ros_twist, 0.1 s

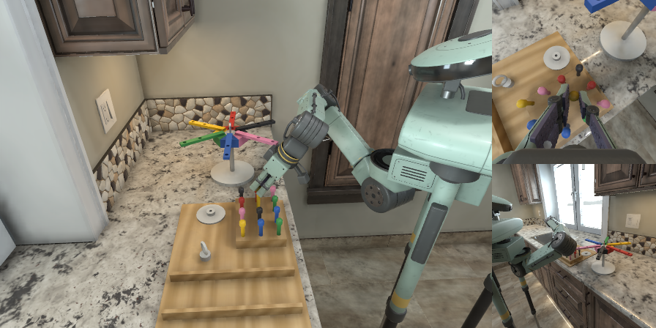R 529 220 136, 53 3 -85, 6 -100 0, 17. Base. Camera 146 832 654, 49 -70 -52, -82 -57 -2

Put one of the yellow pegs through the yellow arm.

twist: {linear: {x: 0.001, y: -0.005, z: 0.014}, angular: {x: 0.00, y: 0.00, z: 0.00}}
gripper: {position: 0.012}
cmd_vel: {linear: {x: 0.000, y: 0.000}, angular: {z: 0.00}}
